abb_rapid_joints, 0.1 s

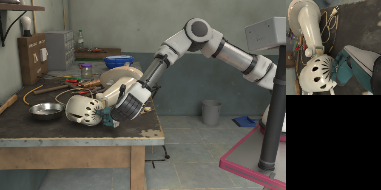R joints -29 58 37 89 77 -75 70, 860 362 53, 94 28 -19, 9 -75 -66, 0, tips 18 39 106, 19 56 108, 7 44 68, -10 41 60. Camera 87 989 457, 62 -73 -30, -76 -65 3
MoveAbsJ [-28.9,58.0,37.3,89.3,77.0,-74.7,70.2], vmax, fine, tool0;
g_MoveTo 0.0;
Set_thumb [17.6,38.7,106.2];
Set_index [19.1,55.7,107.9];
Set_middle [6.7,43.9,67.8];
Set_ring [-9.9,41.1,60.4];

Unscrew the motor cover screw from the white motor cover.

MoveAbsJ [-32.9,59.0,33.5,85.6,81.1,-81.0,48.7], vmax, fine, tool0;
Set_thumb [18.0,41.0,104.7];
Set_index [19.7,52.7,105.9];
Set_middle [6.6,43.9,68.5];
